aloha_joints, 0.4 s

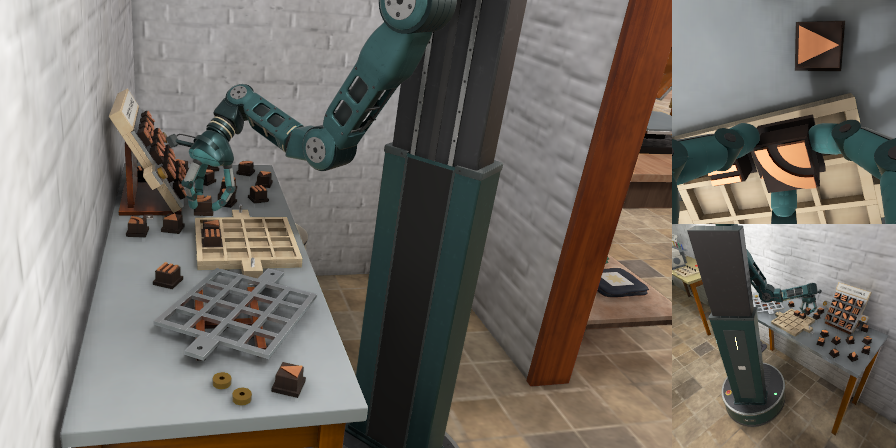R joints 92 22 83 54 -102 98, 182 -422 88, 21 -1 -98, -98 -6 -21, 38, tips 0 -28 152, 23 14 152, -24 14 152. Torso joints 733. Base. Camera 1059 562 637, -75 -52 -41, -60 79 9
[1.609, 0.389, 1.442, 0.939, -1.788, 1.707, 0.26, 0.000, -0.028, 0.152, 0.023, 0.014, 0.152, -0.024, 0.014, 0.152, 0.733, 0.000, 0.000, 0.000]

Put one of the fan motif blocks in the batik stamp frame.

[1.671, 0.431, 1.288, 0.924, -1.799, 1.561, 0.16, 0.000, -0.019, 0.149, 0.013, 0.007, 0.148, -0.013, 0.008, 0.148, 0.733, 0.000, 0.000, 0.000]
